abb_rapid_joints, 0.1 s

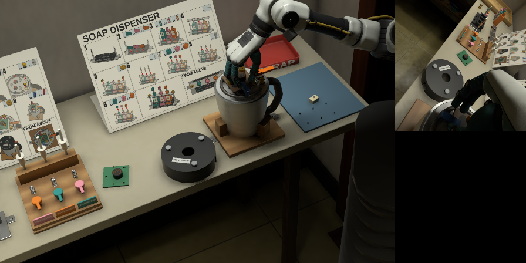R joints 6 43 120 57 -82 -12, 433 -307 1024, -1 -1 -100, 81 59 -1, 21, tips 15 29 124, 24 66 125, 6 65 125, -10 40 66, -22 39 60. Torso joints 452. Base. Camera 206 1011 2150, 19 -69 -70, -98 -20 -7
MoveAbsJ [6.4,42.8,120.2,57.3,-82.1,-11.8], vmax, fine, tool0;
g_MoveTo 21.4;
Set_thumb [15.4,29.0,124.1];
Set_index [23.7,65.5,125.1];
Set_middle [6.4,65.3,125.0];
Set_ring [-10.0,40.1,66.5];
Set_little [-21.7,39.5,59.9];
Set_torso [451.7];
Set_base [0.0,0.0,0.0];

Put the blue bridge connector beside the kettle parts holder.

MoveAbsJ [6.3,42.5,119.9,57.2,-81.9,-12.5], vmax, fine, tool0;
Set_thumb [15.5,28.7,124.1];
Set_index [23.8,65.7,125.1];
Set_middle [6.4,64.7,125.0];
Set_little [-21.5,39.5,60.0];
